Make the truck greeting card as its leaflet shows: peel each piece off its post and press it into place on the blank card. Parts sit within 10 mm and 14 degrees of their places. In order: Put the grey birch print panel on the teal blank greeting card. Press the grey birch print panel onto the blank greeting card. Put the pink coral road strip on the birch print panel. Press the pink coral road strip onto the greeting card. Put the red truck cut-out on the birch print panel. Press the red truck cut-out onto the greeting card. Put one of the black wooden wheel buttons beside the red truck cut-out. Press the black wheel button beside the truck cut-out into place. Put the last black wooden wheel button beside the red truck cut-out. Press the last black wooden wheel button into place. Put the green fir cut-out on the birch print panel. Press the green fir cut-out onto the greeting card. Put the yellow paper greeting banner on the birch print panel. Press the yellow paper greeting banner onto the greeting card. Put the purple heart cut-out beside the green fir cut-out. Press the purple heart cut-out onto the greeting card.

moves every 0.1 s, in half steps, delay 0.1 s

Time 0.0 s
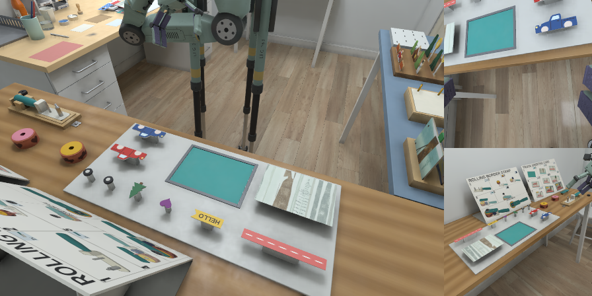C543 R472566425506576435416539538120e419586503

hold
B505500500
B518500500
B531500500
B535500500
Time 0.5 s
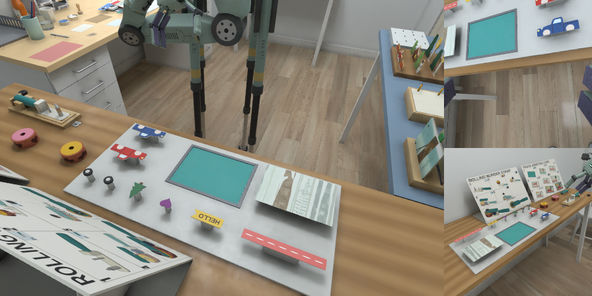C543 R472566421506576435416539538120e419586500

B527500500
hold
hold
hold
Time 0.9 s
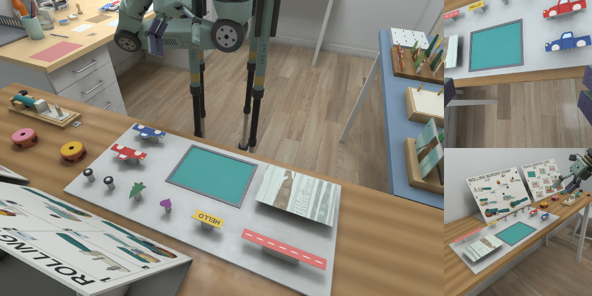C543 R472567411506576435416539538120e419586488

hold
hold
hold
hold
R500500498
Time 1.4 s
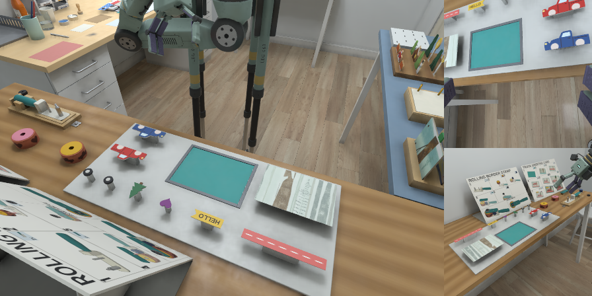C543 R472566412506576435416539538120e419586489

R504500492500496502500
R509498480502488504500
R517498468502482504500
R525498453504476506500
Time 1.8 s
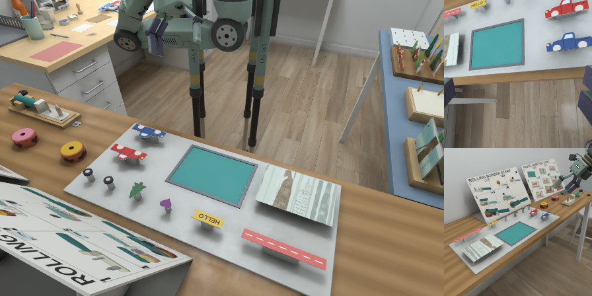C543 R473566410508576436414538535120e419585487

R533500443504470508500
R542502433504466510500
R552506423504460514500
R562510416502456516500
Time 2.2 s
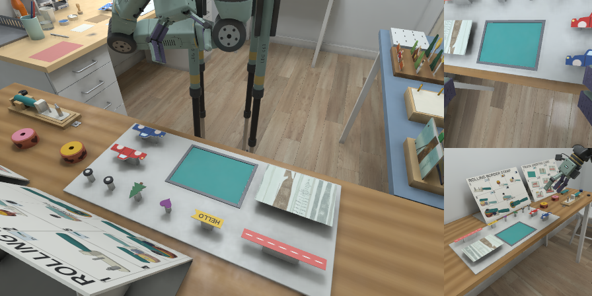C543 R479566398517579441407532517120e418581472

R574514412502454518500e515468394
R584518410503452520500e525462389
R594524410501450522500e537460385
R602530413499450522500
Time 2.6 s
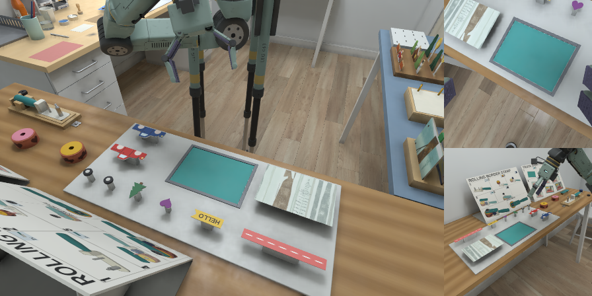C543 R495569379524584452403519484120e421574448

R606534419497450524500
R610538425495450526500
R608540433495454526500e570462406
R609540441493454526500e574464414
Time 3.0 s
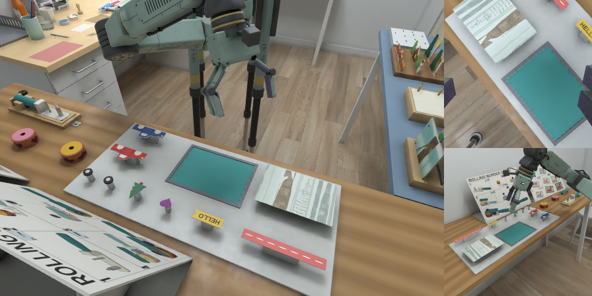C543 R517576361525589461414502449120e433567424

R601538449491458524500e576472424
R593536458491462524500e572474436
R585532464491464522500e569476446
R573526472490468518500e561478458
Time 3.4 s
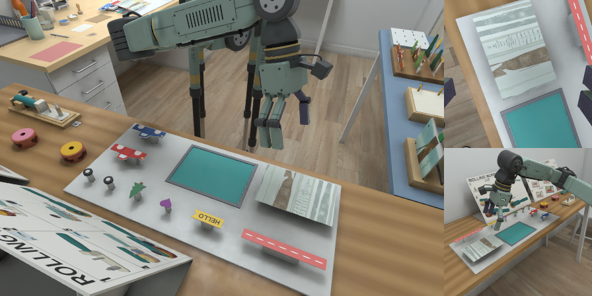C543 R539585350519591464436484425120e449559407

R559522478490474516500
R550518483492480512500
R536512489494486510500
R520506493496490506500
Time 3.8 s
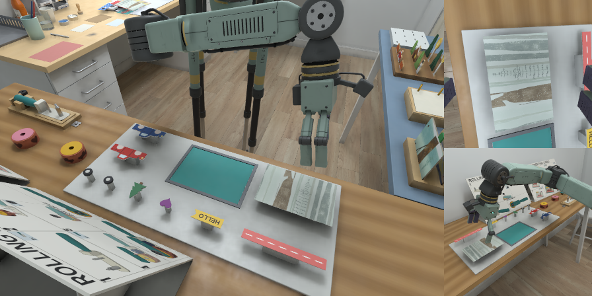C543 R552590344515592463455473415120e461556399

R508502498
hold
R500500500
hold
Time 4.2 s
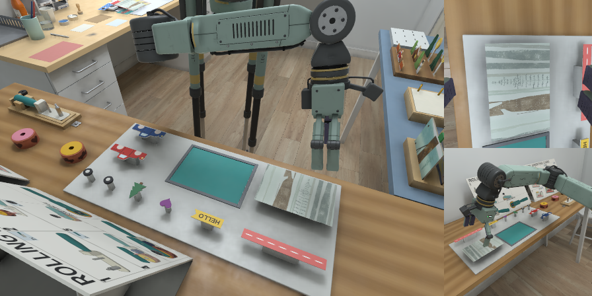C543 R555591344514591462459470414120e464555397

R500500500
R490514496506500502500
R478534491514500506500
R470546487520500507500
R472548487522500507500
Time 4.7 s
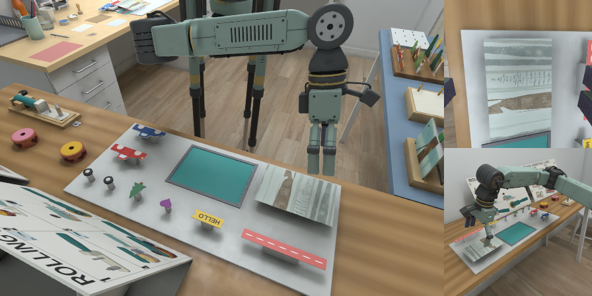C543 R553594343512593466460474412120e464557397

R476544489520500507500
R478542491520500509500
R480540491520500509500
R484540492520500507500
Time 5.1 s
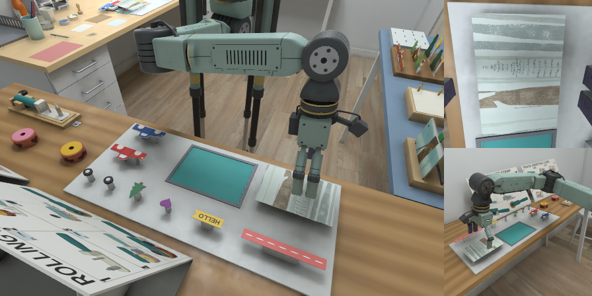C543 R547604340507598482461486409120e466560395

R488538492520502507500
R492536494520502507500
R496532496514500506500
R498526498
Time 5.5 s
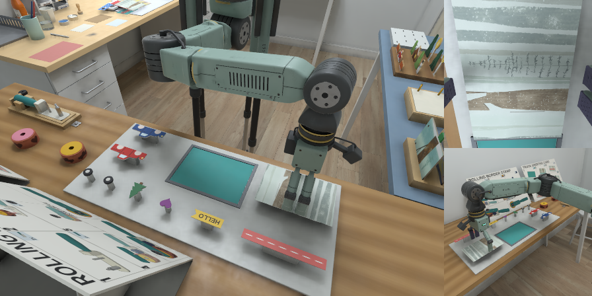C543 R544612338501600497461498408120e471564392

R498514500
R500504500
hold
R500500500500500500488
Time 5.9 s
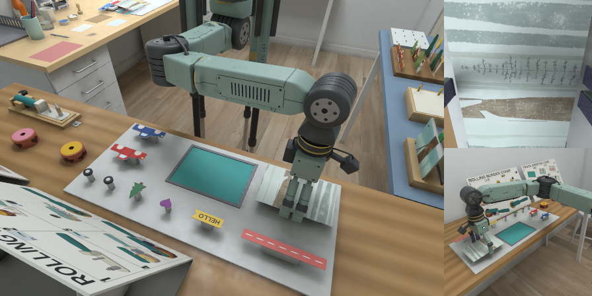C543 R544616338500600500461500408120e472565392

R500500500
hold
hold
hold
